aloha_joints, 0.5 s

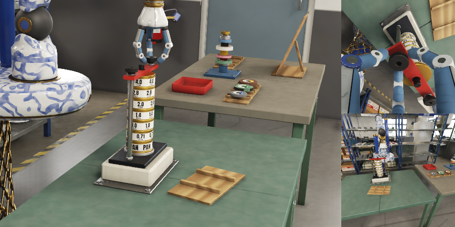R joints 19 8 5 116 -1 56 68, 420 -93 1076, -1 0 -100, 16 -99 0, 38, tips 0 -27 147, 24 14 147, -23 14 147. Torso joints 590. Base. Camera 427 -1747 1384, 3 96 -28, 100 -2 4
[0.323, 0.147, 0.081, 2.017, -0.021, 0.985, 1.183, 0.27, 0.000, -0.027, 0.147, 0.024, 0.014, 0.147, -0.023, 0.014, 0.147, 0.590, 0.000, 0.000, 0.000]

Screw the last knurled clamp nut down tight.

[0.407, 0.144, 0.170, 2.021, -0.034, 0.981, 0.029, 0.27, 0.000, -0.027, 0.147, 0.024, 0.014, 0.146, -0.023, 0.014, 0.147, 0.590, 0.000, 0.000, 0.000]
